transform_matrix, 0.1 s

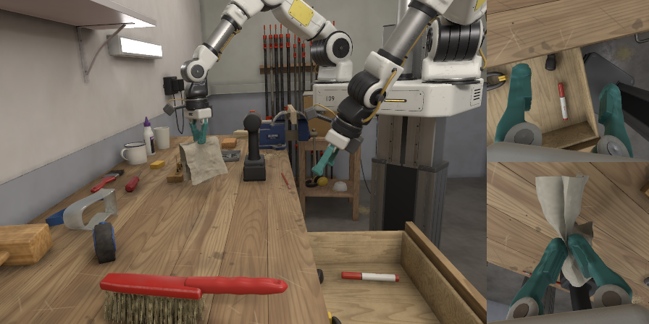R 489 -332 1045, 0 0 -100, 7 -100 0, 2. L 401 44 1014, 14 -45 -88, -95 -31 0, 72. Camera 1056 519 1238, -63 -73 -25, -75 66 -5
right matrix: 0.997 0.075 -0.001 0.489 0.075 -0.997 -0.001 -0.332 -0.001 0.001 -1.000 1.045; gripper: 0.002
left matrix: 0.273 -0.951 0.144 0.401 -0.839 -0.309 -0.449 0.044 0.471 0.002 -0.882 1.014; gripper: 0.072

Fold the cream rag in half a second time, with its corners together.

right matrix: 0.997 0.074 0.000 0.489 0.074 -0.997 -0.002 -0.318 0.000 0.002 -1.000 1.017; gripper: 0.000
left matrix: 0.273 -0.951 0.144 0.401 -0.839 -0.308 -0.449 0.044 0.471 0.002 -0.882 1.013
